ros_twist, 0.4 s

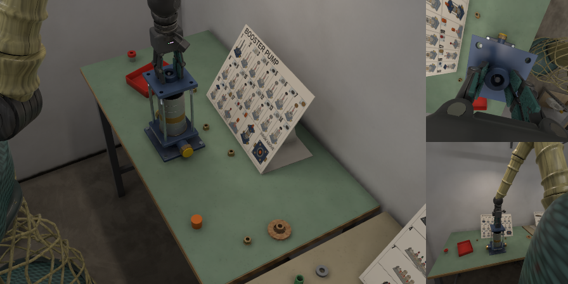R 474 -470 277, -1 0 -100, -63 77 1, 45. Base. Camera -584 -813 1112, 69 14 -71, 20 -98 0

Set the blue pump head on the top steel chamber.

twist: {linear: {x: 0.000, y: 0.001, z: -0.058}, angular: {x: 0.00, y: 0.00, z: 0.00}}
gripper: {position: 0.034}
cmd_vel: {linear: {x: 0.000, y: 0.000}, angular: {z: 0.000}}
